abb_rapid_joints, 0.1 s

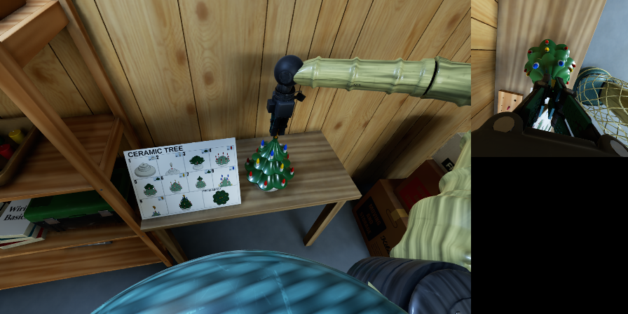R joints 109 68 66 117 93 81 -31, 637 -366 308, 0 0 -100, -98 20 0, 7. Torso joints 741. Base. Head -19 49. Camera 122 -25 846, 62 -21 -76, -32 -95 0
MoveAbsJ [109.2,67.8,66.0,117.0,93.5,81.3,-30.8], vmax, fine, tool0;
g_MoveTo 7.3;
Set_torso [740.8];
Set_base [0.0,0.0,0.0];
Set_head [-18.8,49.3];

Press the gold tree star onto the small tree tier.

MoveAbsJ [109.3,67.8,65.8,117.1,93.5,81.3,-30.8], vmax, fine, tool0;
g_MoveTo 0.0;
Set_head [-18.6,49.3];
